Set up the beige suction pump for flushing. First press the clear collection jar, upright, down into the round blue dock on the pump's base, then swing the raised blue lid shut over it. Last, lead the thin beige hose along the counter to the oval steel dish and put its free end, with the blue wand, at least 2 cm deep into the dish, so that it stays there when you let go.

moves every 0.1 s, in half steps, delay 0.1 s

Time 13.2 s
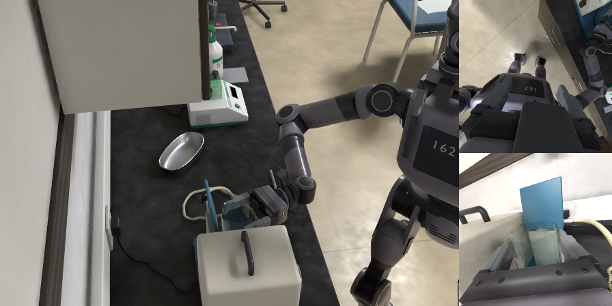C541 R505786508414497449449500586086e551785608 L619710511500600500420500560094e685682498

hold
R500500500
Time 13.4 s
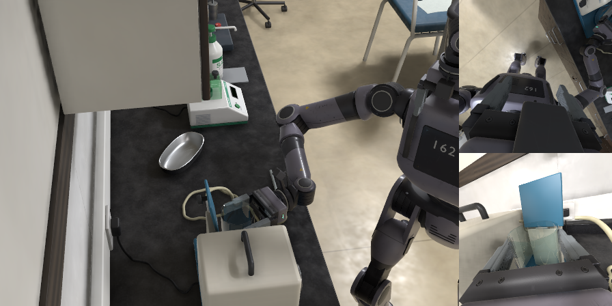C541 R505787508414497449449500586086e551786608 L619710511500600500420500560094e685682498

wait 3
R502500498
R503504496
R505506495
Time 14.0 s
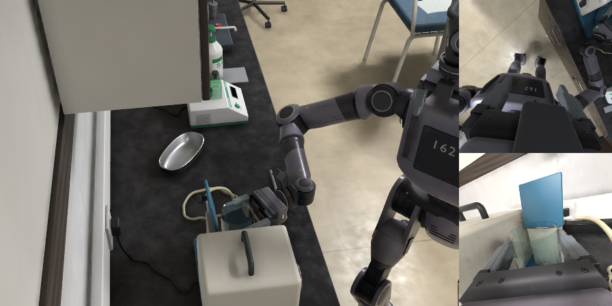C541 R505787508414497449449500586086e551786608 L619710511500600500420500560094e685682498

R504508499
R500510500
